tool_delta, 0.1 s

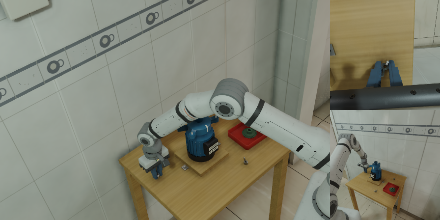R -166 1189 987, 0 100 1, -77 1 -63, 14. Base. Camera 1210, -7 65 75, 99 11 0

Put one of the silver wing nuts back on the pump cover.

R501500453500500488487
